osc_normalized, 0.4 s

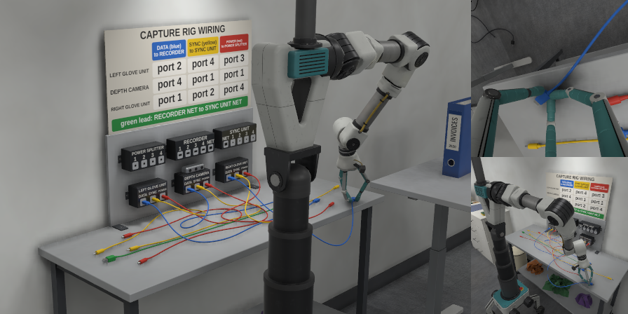R 261 -664 9, 7 -30 -95, 74 65 -15, 8, tips 0 -16 198, 3 5 195, -7 7 197. Base. Camera -1193 1428 843, 68 -69 -26, -71 -70 1

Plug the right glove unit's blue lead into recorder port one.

[-0.001, -0.003, 0.196, 0.000, 0.000, 0.000, 1.00, 0.000, -0.036, 0.022, 0.044, 0.027, 0.031, -0.050, 0.026, 0.033, 0.000, 0.000, 0.000]
